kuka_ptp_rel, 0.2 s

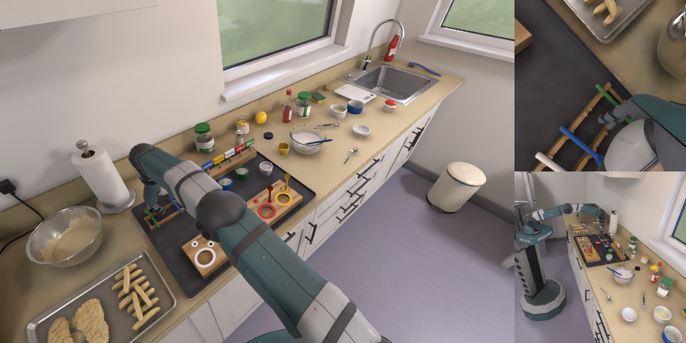R joints -44 69 37 64 -84, 587 466 67, 47 -38 -80, -43 69 -58, 96, tips 15 -12 123, 24 103 125, 6 106 126. Torso joints 707. Base. Head -2 44. Camera 22 171 752, 71 -2 -70, -3 -100 0

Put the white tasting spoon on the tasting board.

PTP_REL {A1 0.08, A2 -0.12, A3 0.08, A4 -0.14, A5 1.18}
SET_thumb({thumb_x 0.1, thumb_y 2.6, thumb_z 0.5})
SET_index({index_x -0.2, index_y -3.5, index_z 0.6})
SET_middle({middle_x 0.0, middle_y -3.3, middle_z -0.5})
